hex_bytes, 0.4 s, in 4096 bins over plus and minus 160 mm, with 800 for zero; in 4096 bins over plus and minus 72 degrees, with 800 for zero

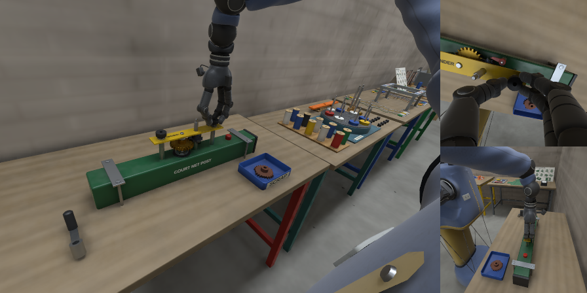R 10 288 668, 0 100 1, 65 -1 76, 20, tips 0 -23 175, 15 20 177, -15 21 178. Camera 472, 6 51 86, 99 -11 0

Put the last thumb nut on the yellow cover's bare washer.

80F8118018077FCC7EF65800800800800800800800800800
